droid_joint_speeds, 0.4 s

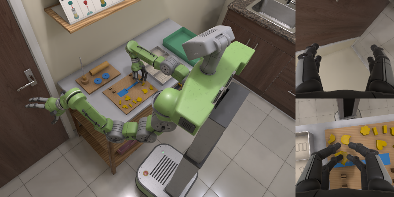R joints 1 17 67 5 76 -159 -7, 485 -180 939, -48 10 -87, 22 98 0, 18, tips 18 -17 146, 18 17 147, -18 12 147, -18 -12 147. L joints 30 22 31 99 134 128 132, 590 493 1213, 66 38 -65, -58 -29 -76, 126, tips 18 74 147, 18 -74 147, -18 -74 147, -18 74 147. Torso joints 764. Base. Camera -123 694 2190, 31 -50 -81, -79 -61 8

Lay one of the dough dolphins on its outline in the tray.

[0.24, -0.13, 0.06, 0.14, 0.12, 0.12, 0.40, 0.86, 0.000, 0.000, 0.000, 0.000, 0.000, 0.000, 0.000, 0.000, 0.000, 0.000, 0.000, 0.000, 0.00, -0.01, 0.02, -0.02, 0.00, 0.00, 0.00, 0.00, 0.000, 0.000, 0.000, 0.000, 0.000, 0.000, 0.000, 0.000, 0.000, 0.000, 0.000, 0.000, -0.002, 0.000, 0.000, 0.000]
